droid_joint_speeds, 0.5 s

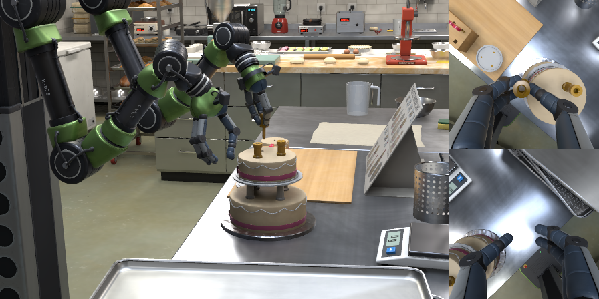R joints 6 8 133 23 -100 129, 520 -251 254, 26 -22 -94, -65 -76 0, 36, tips 0 -27 145, 12 26 147, -12 26 146. L joints -17 19 119 11 -99 142, 564 86 261, 20 20 -96, 58 -81 -5, 8, tips 0 13 145, 12 -13 147, -12 -11 146. Torso joints 690. Base. Camera 849 -1681 656, -21 94 -26, 98 21 -2

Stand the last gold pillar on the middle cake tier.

[0.00, 0.00, 0.00, 0.00, 0.00, 0.00, 0.71, 0.000, 0.000, 0.000, 0.000, 0.000, 0.000, 0.000, 0.000, 0.000, -0.17, 0.04, -0.13, -0.09, 0.10, 0.09, 1.00, 0.000, 0.000, 0.000, 0.000, 0.000, 0.000, 0.000, 0.000, 0.000, 0.000, 0.000, 0.000, 0.000]
